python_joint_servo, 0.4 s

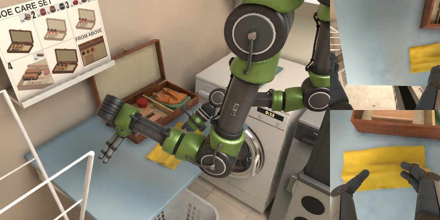R joints -27 -14 97 39 -48 77, 446 -7 945, 56 7 -83, 17 -99 3, 70, tips 0 -45 146, 12 42 147, -12 43 147. L joints 16 2 102 41 -105 78, 492 258 1030, 17 1 -98, -7 -100 -2, 126, tips 0 103 127, 12 -101 129, -12 -101 130. Torso joints 839. Base. Camera -179 808 1815, 53 -61 -59, -75 -66 -1
right.servo_j([-0.471, -0.242, 1.702, 0.680, -0.841, 1.344])
right.gripper.move(0.070)
right.move_thumb(0.000, -0.045, 0.146)
right.move_index(0.012, 0.042, 0.147)
right.move_middle(-0.012, 0.043, 0.147)
left.servo_j([0.272, 0.031, 1.781, 0.719, -1.841, 1.353])
left.gripper.move(0.126)
left.move_thumb(0.000, 0.103, 0.127)
left.move_index(0.012, -0.101, 0.129)
left.move_middle(-0.012, -0.101, 0.130)
torso.move(0.839)
base.move(0.000, 0.000, 0.000)

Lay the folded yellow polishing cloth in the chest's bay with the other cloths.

right.servo_j([-0.439, -0.160, 1.690, 0.644, -1.029, 1.490])
right.gripper.move(0.045)
right.move_thumb(0.000, -0.033, 0.145)
right.move_index(0.012, 0.032, 0.146)
right.move_middle(-0.012, 0.032, 0.146)
left.move_thumb(0.000, 0.103, 0.126)
left.move_index(0.012, -0.102, 0.128)
left.move_middle(-0.012, -0.103, 0.128)
